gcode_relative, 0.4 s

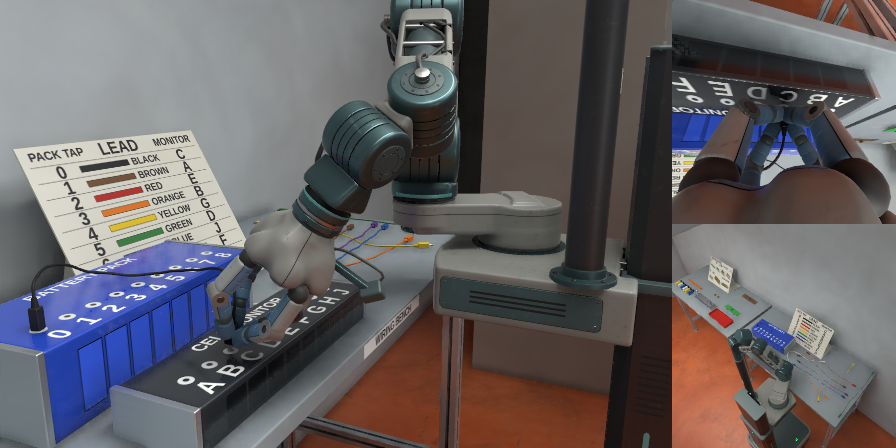R 276 517 83, 54 15 -83, 40 82 41, 8, tips 0 -10 155, 7 0 156, 0 17 156, -17 0 156. Base. Camera -119 1043 360, 45 -87 -23, -89 -46 -1

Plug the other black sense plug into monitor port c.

G91 G1 X0.1 Y0.0 Z-5.5 A-0.1 B0.8 C0.0 S0.0
